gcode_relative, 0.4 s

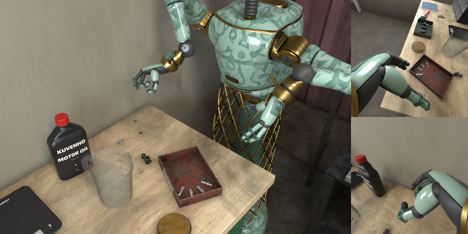R 442 -132 217, 68 16 -71, 13 -99 -9, 22, tips 13 15 91, 13 64 92, 5 36 63. L 354 212 221, 12 -73 -67, -77 -50 40, 81, tips 13 10 103, 18 -89 104, 3 -89 105. Camera 1039 589 825, -57 -55 -61, -69 73 -1

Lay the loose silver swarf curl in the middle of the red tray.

T1 G91 G1 X3.4 Y-32.3 Z-83.9 A-6.2 B9.2 C-7.2 S17.6
T1 M100 (index) -0.5 -2.2 0.0
T2 G91 G1 X-0.7 Y-0.5 Z0.3
